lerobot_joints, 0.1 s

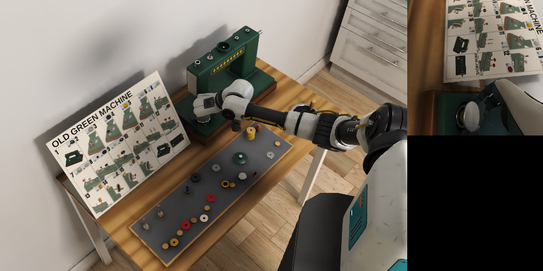R joints 9 35 73 36 -41 -39, 491 -533 83, 16 -39 -91, 94 34 2, 32, tips 16 15 124, 16 79 125, 6 45 64, -10 42 58, -22 41 52. Torso joints 427. Base. Camera 261 391 1222, 15 -59 -80, -97 -24 0
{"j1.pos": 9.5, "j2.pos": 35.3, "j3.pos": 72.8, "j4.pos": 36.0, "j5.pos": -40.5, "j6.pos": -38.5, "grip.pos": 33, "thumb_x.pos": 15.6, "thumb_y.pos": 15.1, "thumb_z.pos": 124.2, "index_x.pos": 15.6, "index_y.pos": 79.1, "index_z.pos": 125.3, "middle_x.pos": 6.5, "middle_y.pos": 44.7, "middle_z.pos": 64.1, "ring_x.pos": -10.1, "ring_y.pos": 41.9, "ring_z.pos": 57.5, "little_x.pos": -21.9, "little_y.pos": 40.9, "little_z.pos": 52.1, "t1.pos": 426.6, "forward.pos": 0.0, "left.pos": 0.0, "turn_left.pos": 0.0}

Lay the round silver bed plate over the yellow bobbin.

{"j1.pos": 9.1, "j2.pos": 35.6, "j3.pos": 73.3, "j4.pos": 36.0, "j5.pos": -40.6, "j6.pos": -38.2, "grip.pos": 17, "thumb_x.pos": 15.9, "thumb_y.pos": 22.5, "thumb_z.pos": 123.4, "index_x.pos": 15.8, "index_y.pos": 71.9, "index_z.pos": 124.5, "middle_x.pos": 6.5, "middle_y.pos": 44.8, "middle_z.pos": 64.1, "ring_x.pos": -10.5, "ring_y.pos": 41.3, "ring_z.pos": 58.2, "little_x.pos": -21.5, "little_y.pos": 40.9, "little_z.pos": 52.3, "t1.pos": 426.6, "forward.pos": -0.2, "left.pos": 0.1, "turn_left.pos": 0.0}
